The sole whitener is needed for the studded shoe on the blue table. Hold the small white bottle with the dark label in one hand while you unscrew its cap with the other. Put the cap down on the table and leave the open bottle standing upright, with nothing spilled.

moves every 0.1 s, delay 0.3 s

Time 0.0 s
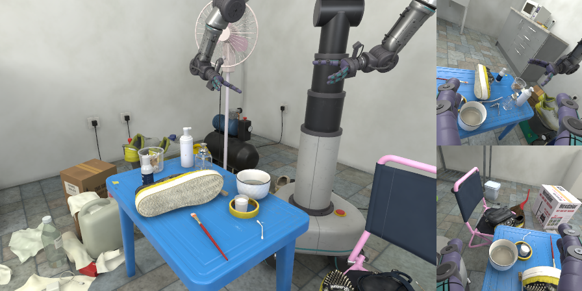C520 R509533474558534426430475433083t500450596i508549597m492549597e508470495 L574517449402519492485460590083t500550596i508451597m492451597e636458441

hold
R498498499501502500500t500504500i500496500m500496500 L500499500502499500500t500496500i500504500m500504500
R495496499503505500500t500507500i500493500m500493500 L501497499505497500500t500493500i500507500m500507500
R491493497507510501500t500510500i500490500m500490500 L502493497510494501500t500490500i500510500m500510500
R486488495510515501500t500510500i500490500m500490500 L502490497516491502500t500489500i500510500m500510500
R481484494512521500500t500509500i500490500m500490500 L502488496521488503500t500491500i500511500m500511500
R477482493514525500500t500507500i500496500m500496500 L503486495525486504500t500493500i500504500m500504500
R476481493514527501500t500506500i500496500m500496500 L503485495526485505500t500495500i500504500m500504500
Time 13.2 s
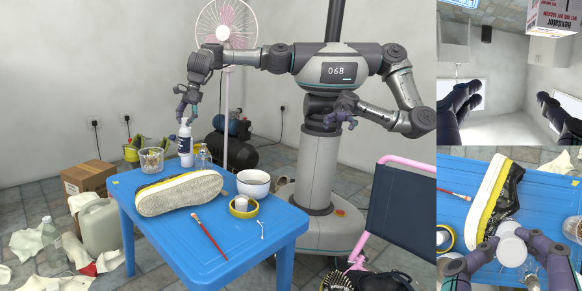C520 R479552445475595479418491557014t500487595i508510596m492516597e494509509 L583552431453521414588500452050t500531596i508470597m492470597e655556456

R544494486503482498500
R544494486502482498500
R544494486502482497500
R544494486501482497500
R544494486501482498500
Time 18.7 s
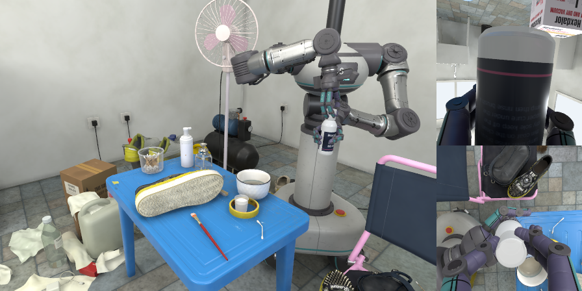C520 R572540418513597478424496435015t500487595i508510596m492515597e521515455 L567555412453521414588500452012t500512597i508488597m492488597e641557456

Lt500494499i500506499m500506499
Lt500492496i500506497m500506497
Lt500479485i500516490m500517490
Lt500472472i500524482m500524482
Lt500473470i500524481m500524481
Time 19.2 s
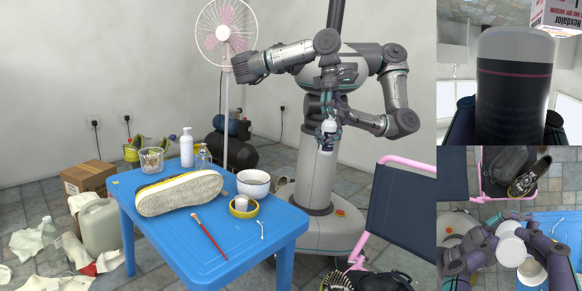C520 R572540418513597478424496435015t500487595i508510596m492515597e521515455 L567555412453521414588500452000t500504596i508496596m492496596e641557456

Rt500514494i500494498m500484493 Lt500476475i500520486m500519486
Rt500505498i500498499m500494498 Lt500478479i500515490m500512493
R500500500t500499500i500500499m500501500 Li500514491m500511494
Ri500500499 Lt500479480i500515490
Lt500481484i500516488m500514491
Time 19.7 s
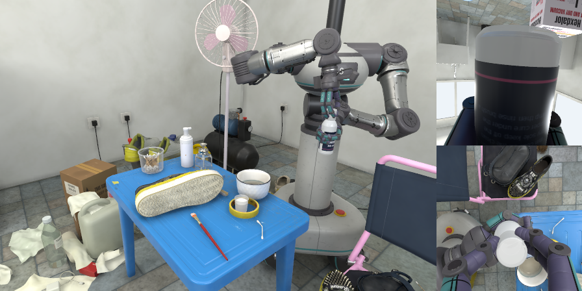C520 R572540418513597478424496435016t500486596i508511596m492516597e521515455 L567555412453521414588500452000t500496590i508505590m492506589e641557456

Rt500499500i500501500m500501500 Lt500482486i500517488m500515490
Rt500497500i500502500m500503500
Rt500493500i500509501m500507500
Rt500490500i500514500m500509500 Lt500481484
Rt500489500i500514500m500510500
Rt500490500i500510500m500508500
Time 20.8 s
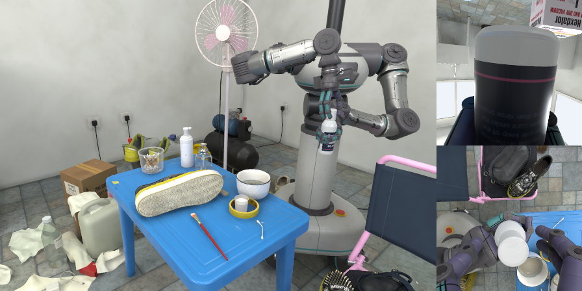C520 R572540418513597478424496435050t500469596i508530597m492530597e521515455 L567555412453521414588500452000t500495589i508504591m492505591e641557456

R500499500498500498500
R501500499495500496500 Lt500482485i500517487m500515489
R501500498492500493500
R502500497488500490500e489514510
R502500496485500486500
R502501495483500484500
R503501495482500484500
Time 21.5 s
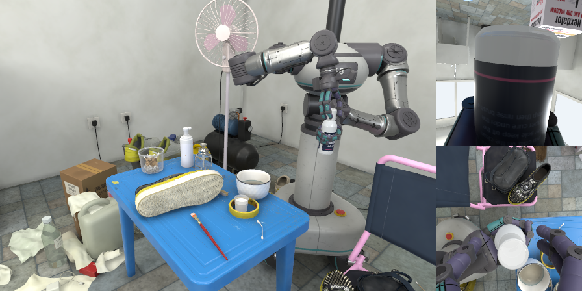C520 R573540417523591467424496436050t500469596i508530597m492530597e517518458 L567555412453521414588500452000t500495589i508504590m492505590e641557456

R503501495482500484500
R503501495482500483500
R503501495482500483500 Lt500482487i500517487m500514491
R503501495482500483500
R503501494482500483500
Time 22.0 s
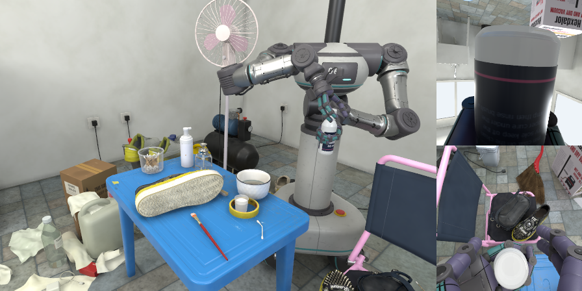C520 R574540414545568443423498437050t500469596i508530597m492530597e509527468 L567555412453521414588500452000t500495588i508504590m492505590e641557456

R504501494482500483500
R504501495483499484500
R503501495484499486500
R502501496486499488500
R502501497491500491500 Lt500481485m500515490
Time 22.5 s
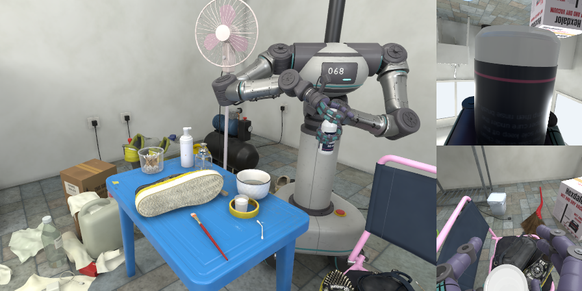C520 R576540410562524425423502436050t500469596i508530597m492530597e508538477 L567555412453521414588500452000t500495589i508504590m492505591e641557456

R501500498494500494500
R501500499
hold
hold
hold
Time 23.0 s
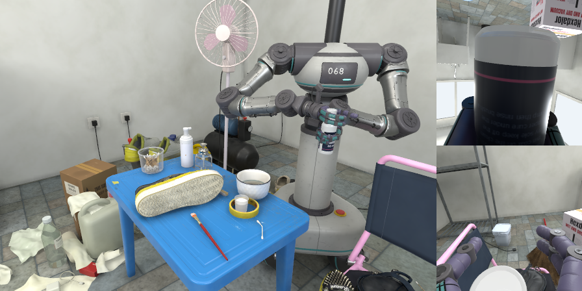C520 R577540409565503424424503435050t500469596i508530597m492530597e511546481 L567555412453521414588500452000t500495589i508504590m492505591e641557456

Rt500503501i500499501m500499501
Rt500516504i500495504m500494503
Rt500531503i500486506m500485505
Rt500543495i500480505m500480505
Rt500542487i500481502m500481503
L500499500
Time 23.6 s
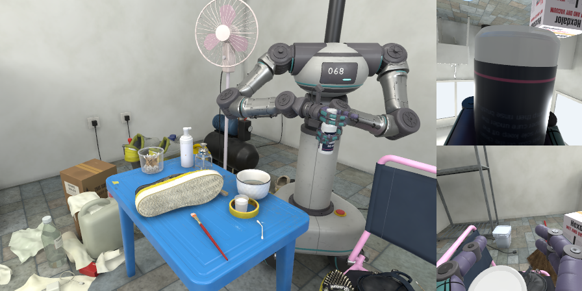C520 R577540409565503424424503435023t500489600i508523602m492523601e511546481 L567555412453521414588500452000t500495590i508504590m492505591e641557456

Rt500516490i500491499 Lt500482485m500516488
Rt500511493i500488498m500489497
Rt500505496i500459474m500459475
Rt500501495i500455434m500454434
Rt500496494i500482416m500485413
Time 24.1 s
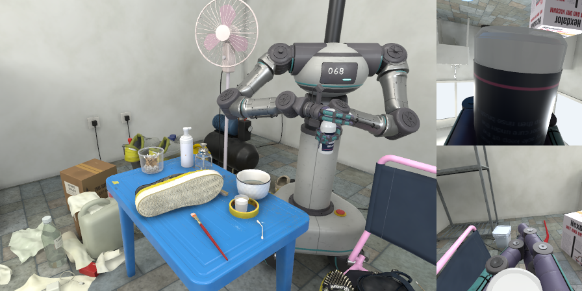C520 R578540409564503424424503436000t500512596i508513604m492513604e512547481 L567555412453521414588499452000t500495589i508504590m492505590e641557456

Rt500496495i500511428m500513426
Rt500496497i500522455m500526454
Rt500497497i500520475m500523474
Rt500498497i500522476m500521476
Ri500523476m500522475
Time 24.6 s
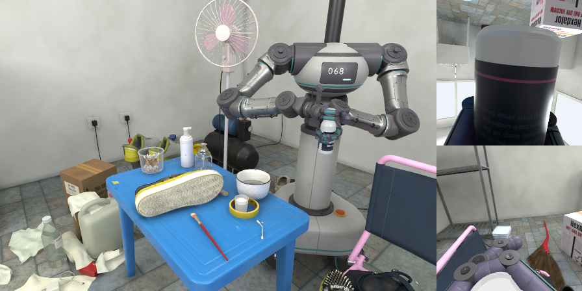C520 R578540408565502424424503435000t500504592i508479538m492479537e512546481 L567555412453521414588499452000t500495589i508504590m492505590e641557456

R499500502501499500500t500499497i500525476m500528475 L501500499501501500500
R500500503501496500500t500499498i500530476m500529476 L500500499501503500500t500483486i500518486m500515490
R502500504500492500500t500499498i500530477m500530476 L500500499500505501500
R504500505500487500500m500533478 L499500499500509501500
R505500506501482500500t500497500i500533479 L499500500501513500500
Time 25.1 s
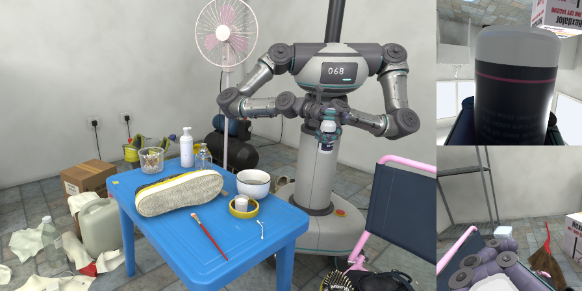C520 R578540409568502427427503432000t500502587i508480537m492480537e511545480 L567555412451521416586500450000t500495589i508504590m492505590e642557456

R504500507501478499500m500533479 L498500501501515500500t500483488
R503499507501478499500t500499500i500533480 L498499501501516501500
R502500507501480500500i500532479m500535480 L498499501500515501500
R501500507501483500500i500535481 L499500500500512500500t500482486
R500500506501488500500i500534481m500535481 L500500500501509500500
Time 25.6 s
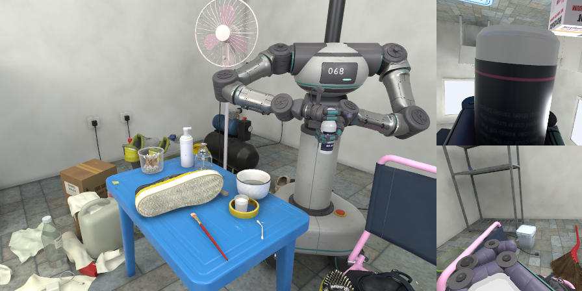C520 R581540411587500451451503413000t500500587i508480536m492480536e506526472 L565555413435520427575501433000t500495589i508504590m492505590e648555453

R500501504500493501500t500498500 L501500499501505500500
Rt500498499i500535481
Rt500497499m500534479
Ri500534481m500536481
Ri500533480
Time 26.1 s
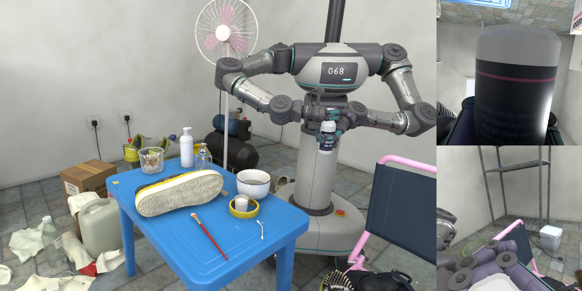C520 R582540414595500468468503405000t500500586i508480536m492480536e508521467 L565555414426520436566501425000t500495589i508504590m492504590e651552451

Ri500513485m500515482
Rt500506501i500501499m500503494
Rt500515500i500492527m500491522
Rt500518498i500516561m500511559
Rt500516495i500531561m500534563
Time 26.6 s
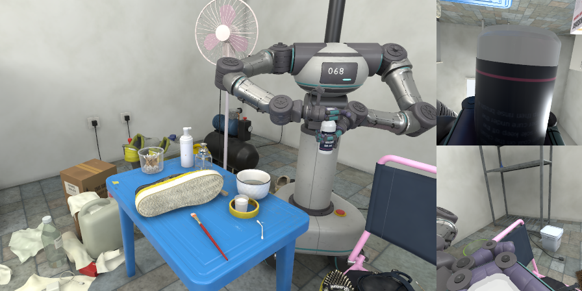C520 R582540414595500469469503405000t500500585i508479537m492479537e508521467 L565555414426520436566501425000t500495589i508504590m492505590e651552451

Ri500541548m500540550
Ri500537521m500539522 L500499500
Rt500500499i500520508m500519507
Rt500492505i500512501m500511501 L500499501500501500500
Rt500487506i500512490m500510489
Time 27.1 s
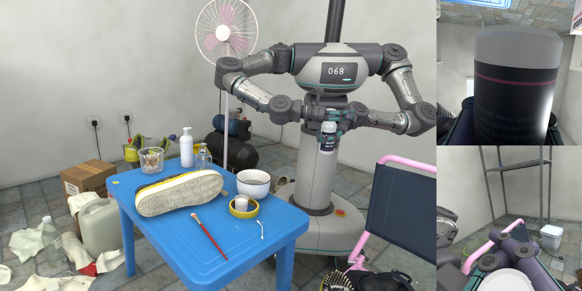C520 R582540414595501468468503405000t500519582i508493599m492494599e508520468 L565555413426520436565501424000t500495590i508504590m492505590e651552450

Rt500481508i500517479m500515478 Lt500483487m500515489
Rt500478511i500519482m500520482
Rt500482509m500516489
Rt500477514
Rt500473517i500510497
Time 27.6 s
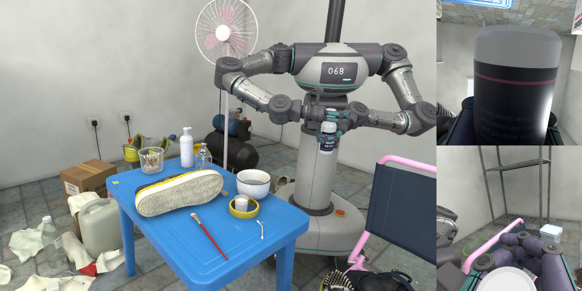C520 R581540414595501468468503405000t500515579i508501581m492501581e507520468 L565555413425520437565501424000t500495589i508504590m492505590e651552450

Rt500469519
Rt500476515i500510502m500510502
Rt500464519i500516513m500516513
Rt500450519i500530522m500532522
Rt500440512i500537517m500538517 Lt500484487
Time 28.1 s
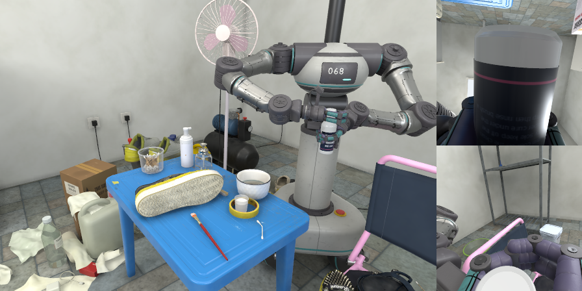C520 R581540414595501468468503405000t500516578i508506578m492504578e507520468 L565555413425520437565501424000t500495589i508504590m492505590e651552450

Rt500454499i500531505m500532505 Lt500484487i500517486
Rt500474495i500518497m500519497 Lt500484488i500518485m500514490
Rt500491497m500508497 Lt500485488i500517485
Rt500499500i500503499m500503499 Lt500484489i500517486
Rt500502501 Lt500485489i500516487
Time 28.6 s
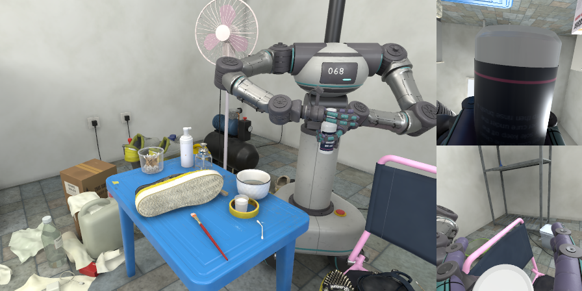C520 R581540414595501468468503405083t500448595i508548598m492549598e508520468 L565555413425520437565501424000t500495589i508505590m492505590e651552450

R500498500501501501500t500506501i500496501m500496501 Lt500484489i500517487
R499496500502502503500t500509501i500492501m500492501
R498493500504504507500t500510500i500490500m500489500
R497490499506507513500t500511499i500491499m500491499 Lt500483487i500517486
R496486499508510517500t500509500i500492499m500492499
R495484500510512520500t500507500i500492499m500492499
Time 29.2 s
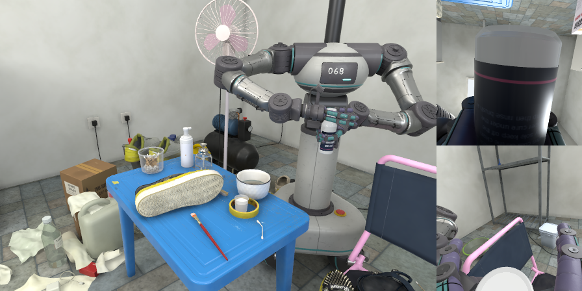C520 R581539414593507465465505407076t500455596i508543598m492543598e507517468 L565555413425520437565501424000t500495589i508505590m492505590e651552450

R495484500512513521500t500506500i500497499m500497499
R494484499513514520500t500505500i500496500m500496500
R494486500517515518500t500502501i500497500m500496500
R494488501522517515500t500514500i500484499m500483499
R494491502527520512500t500497500i500498500m500498500
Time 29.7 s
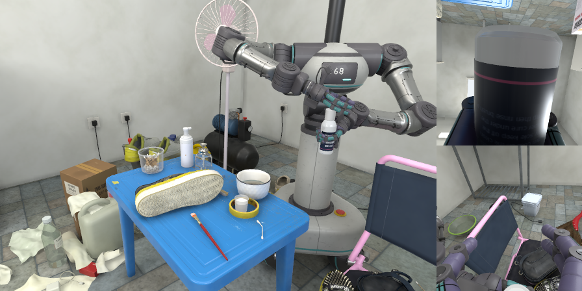C520 R578532413574547452443506418055t500467596i508534597m492534597e512487470 L565555413425520437565501424000t500495589i508505589m492505590e651552450

R494494503531524508500t500498499
R495495503532527507500t500496499
R496496504531529508500
R496497504529531510500e561503500
R496498504527533512500e542509496
